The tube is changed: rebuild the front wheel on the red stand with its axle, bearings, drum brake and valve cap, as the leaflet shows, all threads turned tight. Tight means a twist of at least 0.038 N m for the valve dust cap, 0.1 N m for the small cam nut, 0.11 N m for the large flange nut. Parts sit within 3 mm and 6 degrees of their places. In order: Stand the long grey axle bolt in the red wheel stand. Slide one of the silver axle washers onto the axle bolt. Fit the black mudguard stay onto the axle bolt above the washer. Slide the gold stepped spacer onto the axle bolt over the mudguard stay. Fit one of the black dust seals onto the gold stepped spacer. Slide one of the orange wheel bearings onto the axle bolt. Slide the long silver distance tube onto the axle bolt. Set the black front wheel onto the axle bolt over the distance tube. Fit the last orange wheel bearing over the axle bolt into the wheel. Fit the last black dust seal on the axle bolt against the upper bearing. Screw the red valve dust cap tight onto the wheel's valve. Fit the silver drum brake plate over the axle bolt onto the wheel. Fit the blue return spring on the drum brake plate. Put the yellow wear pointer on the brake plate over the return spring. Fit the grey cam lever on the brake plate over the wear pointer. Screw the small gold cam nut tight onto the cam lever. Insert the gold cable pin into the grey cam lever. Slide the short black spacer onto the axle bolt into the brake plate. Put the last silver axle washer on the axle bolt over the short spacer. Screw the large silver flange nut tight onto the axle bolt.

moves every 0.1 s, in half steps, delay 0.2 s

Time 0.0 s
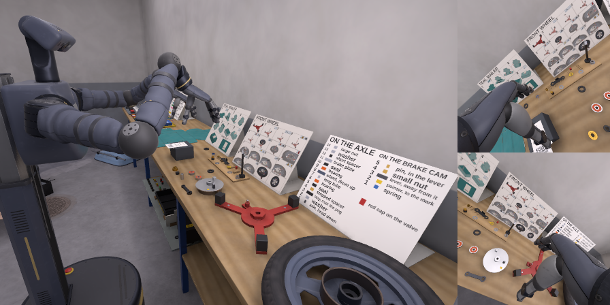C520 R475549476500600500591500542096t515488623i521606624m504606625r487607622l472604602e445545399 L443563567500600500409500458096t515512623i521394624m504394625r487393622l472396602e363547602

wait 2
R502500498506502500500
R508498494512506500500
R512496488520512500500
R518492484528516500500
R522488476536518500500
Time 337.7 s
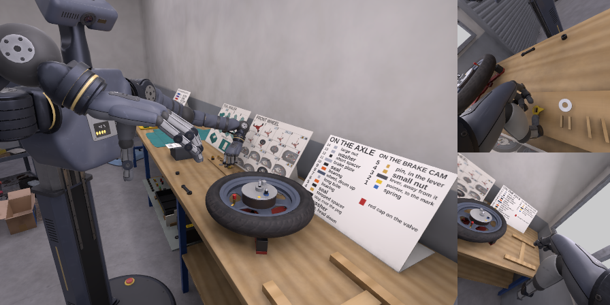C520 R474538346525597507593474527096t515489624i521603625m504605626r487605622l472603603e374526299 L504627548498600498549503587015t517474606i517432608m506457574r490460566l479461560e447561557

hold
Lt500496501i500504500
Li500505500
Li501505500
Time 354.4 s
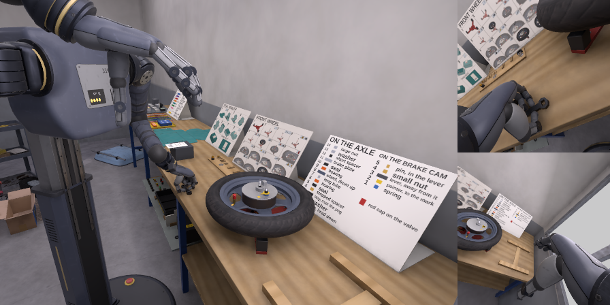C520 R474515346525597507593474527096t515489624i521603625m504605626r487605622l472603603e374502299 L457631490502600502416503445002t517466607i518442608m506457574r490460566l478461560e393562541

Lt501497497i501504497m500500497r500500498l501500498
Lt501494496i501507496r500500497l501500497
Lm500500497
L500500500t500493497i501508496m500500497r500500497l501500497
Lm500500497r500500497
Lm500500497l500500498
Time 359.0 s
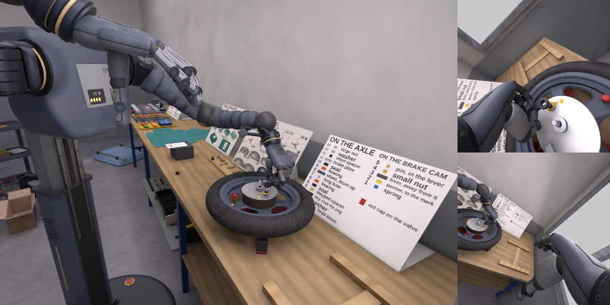C520 R474515346525597507593474527096t515489624i521603625m504605626r487605622l472603603e374502299 L541595434499600499457500590002t517466606i518443608m506455562r490458556l478458551e478552514

L500510500
L500510500
L500508500
L500510500
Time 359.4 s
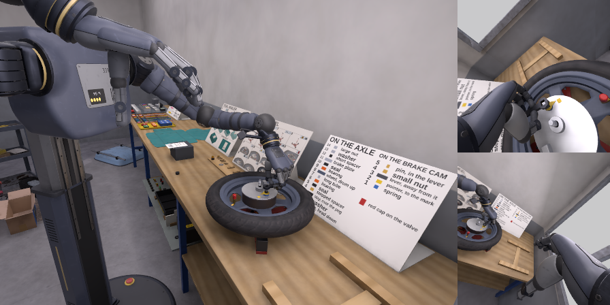C520 R474515346525597507593474527096t515489624i521603625m504605626r487605622l472603603e374502299 L541596434499600500457500590002t517466606i518443608m506455562r490458556l478458551e478553513

L500512500
L498512500502500500500
L498510500
hold
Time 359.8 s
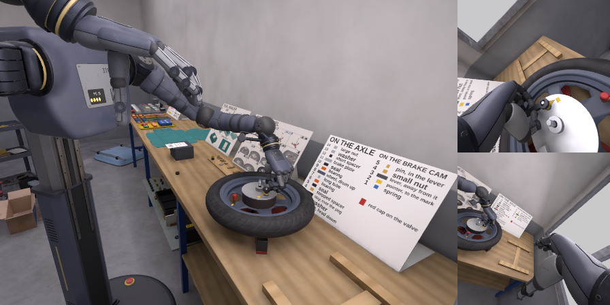C520 R474515346525597507593474527096t515489624i521603625m504605626r487605622l472603603e374502299 L541599434499600500457500590002t517466606i518443608m506455562r490458556l478458551e477554513

L500502502
hold
hold
L500498500
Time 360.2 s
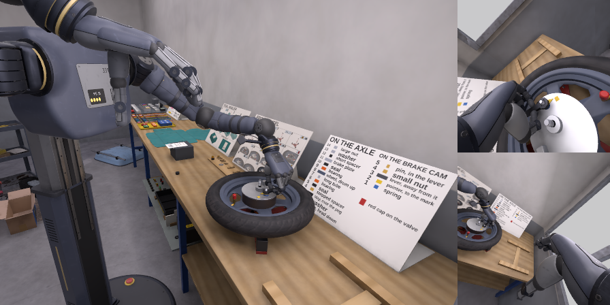C520 R474515346525597507593474527096t515489624i521603625m504605626r487605622l472603603e374502299 L541600434499600500457499590002t517466606i518443608m506455562r490458556l478458551e477554513

hold
L502498502500496500500
L502500504500490500500
hold
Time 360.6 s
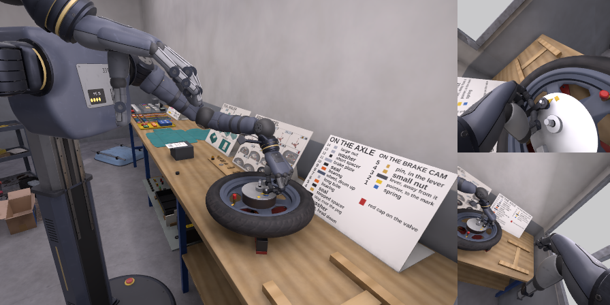C520 R474515346525597507593474527096t515489624i521603625m504605626r487605622l472603603e374502299 L541600434499600500456499590002t517466606i518443608m506455562r490458556l478458551e477554513

hold
hold
Lt501494498r500499500
Lt501497499i501504498
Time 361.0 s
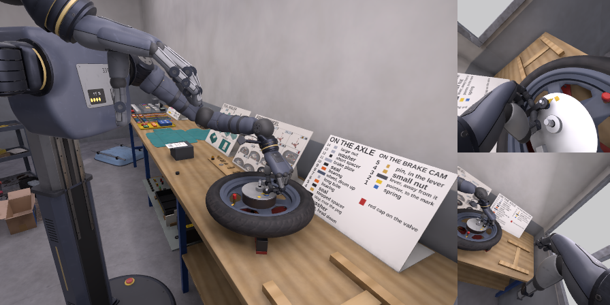C520 R474515346525597507593474527096t515489624i521603625m504605626r487605622l472603603e374502299 L541600435499600500453499588002t517466606i518443608m506455562r490458556l478458551e477554513

Lt500501500i500499500r500501500
Lt500502500i500498500r500501500
Lt500503500i500497500
Lt500504500i500496500
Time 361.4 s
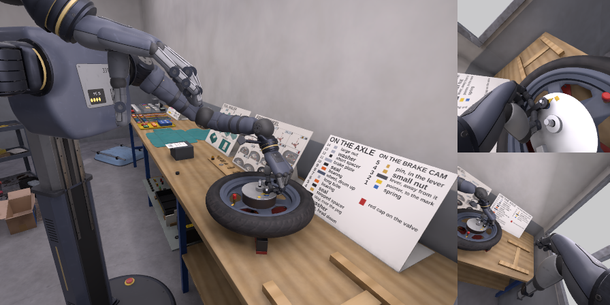C520 R474515346525597507593474527096t515489624i521603625m504605626r487605622l472603603e374502299 L541600435499600500453499588003t518467606i518442608m506455562r490458556l478458551e477554513

Li499494500m500501504r500501502l500501501
Lm500501506r500501506l501502505
Lm500500506r500501505l500501504
Lm500500506l501502504
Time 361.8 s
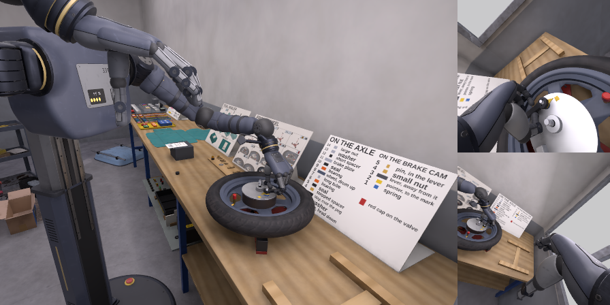C520 R474515346525597507593474527096t515489624i521603625m504605626r487605622l472603603e374502299 L541600435499600500453499588010t518471606i518436608m506455565r490459557l478459552e477554513

Lm500501505r500500502l501502503
Lm500501504l501501504
Lr500500502
Lr500500502
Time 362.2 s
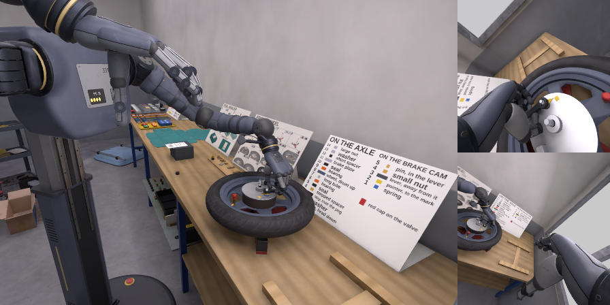C520 R474515346525597507593474527096t515489624i521603625m504605626r487605622l472603603e374502299 L541600435499600500453499588010t518471606i517435608m506456572r490459562l479461557e477554513

L502486502m500500501
L504470502r500500502
L512452506
L520442512
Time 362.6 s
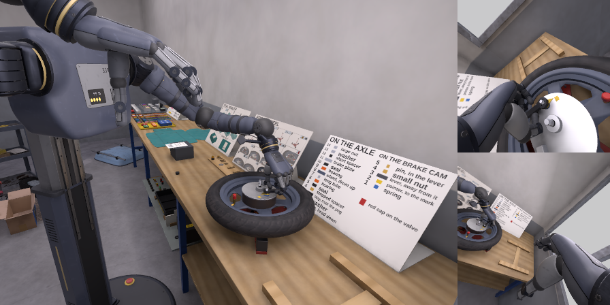C520 R474515346525597507593474527096t515489624i521603625m504605626r487605622l472603603e374502299 L541597435499600500453499588010t518471606i517435608m506457574r491459565l479461559e477553514

L536440520
L550450526
L550464526
L536478520
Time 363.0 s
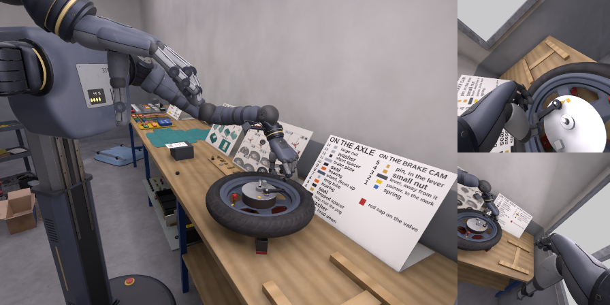C520 R474515346525597507593474527096t515489624i521603625m504605626r487605622l472603603e374502299 L549585439499600500453499588010t518471606i517435608m506457574r490459566l479461559e482547513

L520488512
hold
L500500500
hold
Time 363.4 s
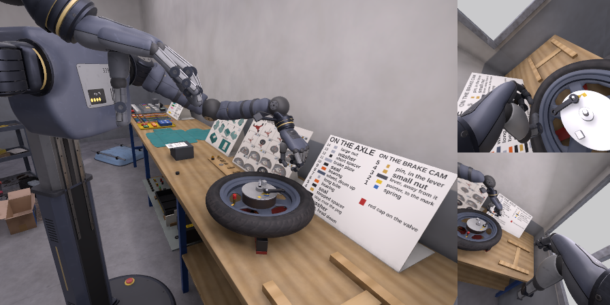C520 R474515346525597507593474527096t515489624i521603625m504605626r487605622l472603603e374502299 L554582442499600500453499588010t518471606i517435608m506457574r490459566l479461559e484545512

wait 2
L500500500i500500501
Lt500504506i498494508
Lt500516515i497481516
Lt499531517i498468514
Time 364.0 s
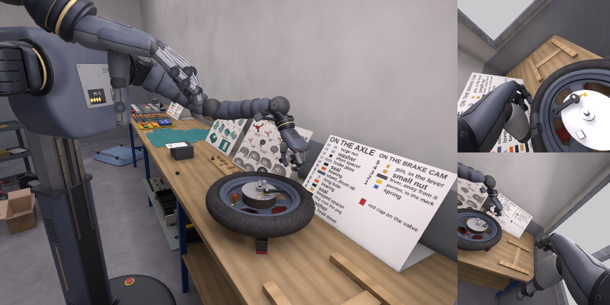C520 R474515346525597507593474527096t515489624i521603625m504605626r487605622l472603603e374502299 L554582442499600500453499588012t518472608i517433611m506457574r490459566l479461559e484545512

Lt500533510i500469506
Lt498523502
hold
Lt498504499i500498500
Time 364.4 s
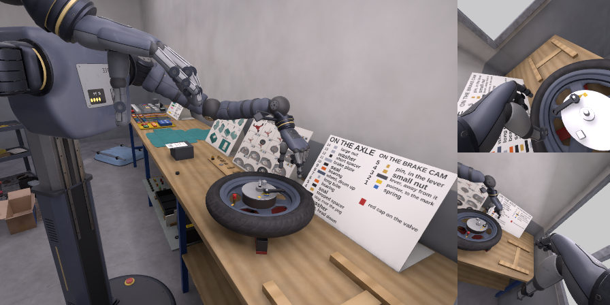C520 R474515346525597507593474527096t515489624i521603625m504605626r487605622l472603603e374502299 L554582442499600500453499588067t517508624i515396624m506457574r490459566l479461559e484545512

hold
hold
L490504522500492500500t500494501i500504501
L478512548500484500500t500487501i500512501
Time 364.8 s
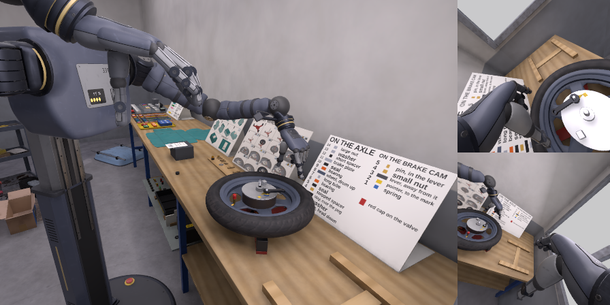C520 R474515346525597507593474527096t515489624i521603625m504605626r487605622l472603603e374502299 L554582442499600500453499588071t515512623i515396624m506457574r490459566l479461559e484545512

L466518578500476500500t500486501i500512500
L456522598498470500500i500509499
L450526610498466500500i500509500
L446528614500462500500t500496498i500513500
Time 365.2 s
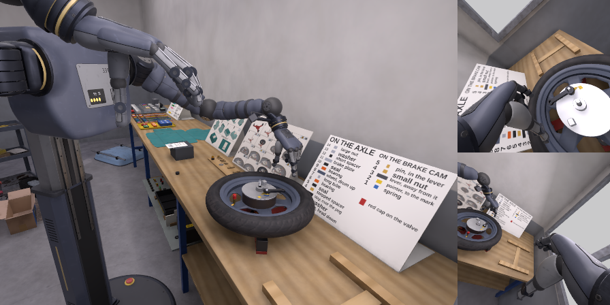C520 R474515346525597507593474527096t515489624i521603625m504605626r487605622l472603603e374502299 L549585454499600500441499581050t515498627i515410625m506457574r490459566l479461559e474547528

L446528614500462500500t500490500i500512500e422464602
L446528614500462500500t500488500i500511500
L448528616500462502500t500489500i500511500
L448528616502462502500t500491500i500505500
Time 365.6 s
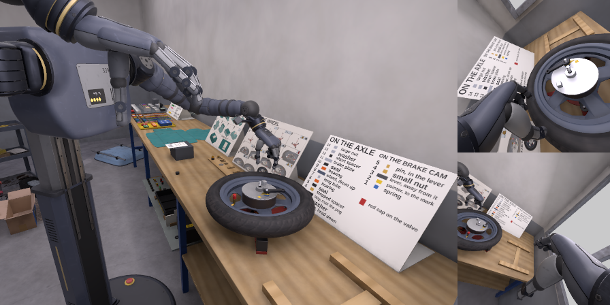C520 R474515346525597507593474527096t515489624i521603625m504605626r487605622l472603603e374502299 L535592482500600499418501558032t515488625i515425626m506457574r490459566l479461559e457540551

L448528614502464500500t500491500i500505500
L448528610500464500500t500501500
L454526598500468500500t500497499i500508498m500500499r500500499l500500499
L460522584500472502500t500495500i500501500m499500500r500500501l500500501
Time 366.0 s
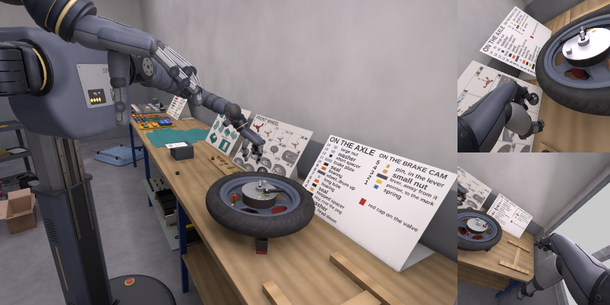C520 R474515346525597507593474528096t515489624i521603625m504605626r487605622l472603603e374502299 L525597505500600499407501536019t515478625i515432626m506457574r490459566l479461559e445518564

L460522582500472502500t500495500l500500501
L454524594500468502500t500496500m500500501e500436496
L450524606500464500500t500496499i500504499m501500500r500500499l500500499
L446526614500462500500t500499500i499500500r499500500l500500499
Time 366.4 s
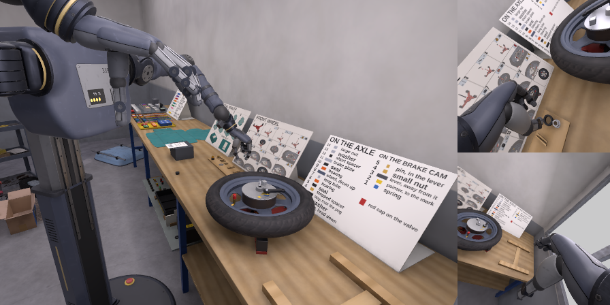C520 R474516346525597507593474527096t515489624i521603625m504605626r487605622l472603603e374502299 L515603527500600500401500512014t515474624i515433626m506457574r491459566l479461560e448496564

L442530618500460502500
L444530618500460500500i500498500m499500500
L446530616500462500500
L446530616502462500500
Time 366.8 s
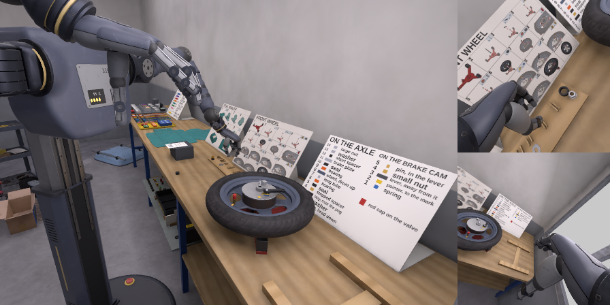C520 R474515346525597507593474527096t515489624i521603625m504605626r487605622l472603603e374502299 L505608549500600499401500486013t515473624i515434626m507457574r490460566l479461559e443491565

L446528614502462500500
L450526606500464500500
L456524594500468502500
L466518570500476502500
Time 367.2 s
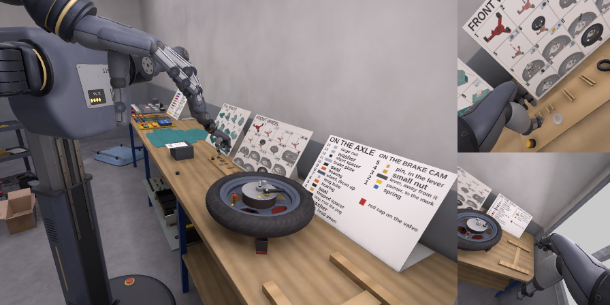C520 R474515346525597507593474528096t515489624i521603625m504605626r487605622l472603603e374502299 L492615577501600499410500456013t515474624i515434625m506457574r490460566l479461559e441493566

L478510546502484500500
L488504524
hold
hold
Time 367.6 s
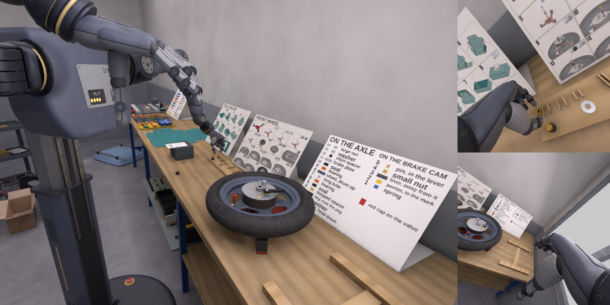C520 R474515346525597507593474527096t515489624i521603625m504605626r487605622l472603603e374502299 L487617588500600500416500445013t515474624i515434625m506457574r490460566l479461559e441495567

hold
L506512502
L510522506
L508524504
